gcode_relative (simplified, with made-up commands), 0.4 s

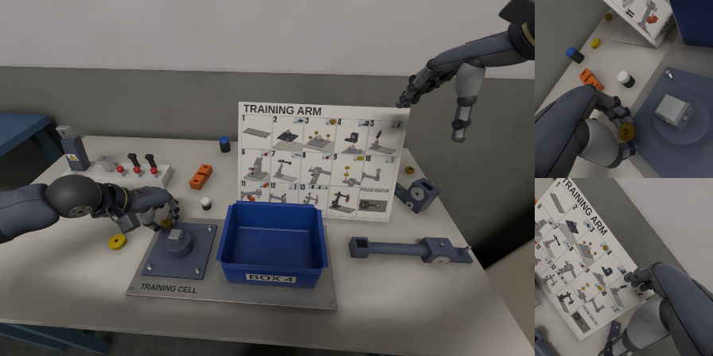R 491 -260 331, 0 0 -100, 94 34 0, 96, tips 15 -12 123, 21 106 124, 4 106 125, -13 107 122, -28 104 102. L 454 274 42, 0 0 -100, -87 49 0, 19, tips 15 -29 124, 25 -63 126, 6 -64 125, -10 -40 59, -21 -40 54. Base. Head 2 44. Camera 132 3 524, 71 3 -70, 4 -100 0

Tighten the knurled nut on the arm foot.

T2 G91 G1 X0.6 Y1.1 Z0.1 A-0.2 B0.0 C-30.7 S3.9
T2 M100 (thumb) -0.2 -1.0 -0.5
T2 M100 (ring) 0.1 -1.3 -2.2
T2 M100 (little) -0.4 -1.2 -1.3
